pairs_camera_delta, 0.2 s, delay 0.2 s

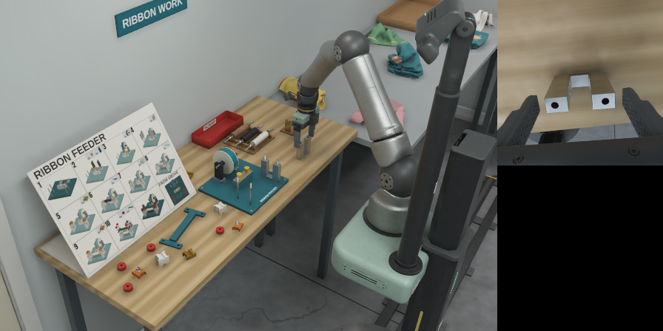R 205 -99 2035, -1 82 58, 60 -46 65, 88. Base. Camera 1174, 1 -81 -58

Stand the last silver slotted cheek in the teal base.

position x=+0 y=+12 z=+9 rotation rx=+0.1 ry=+0.0 rz=+0.1
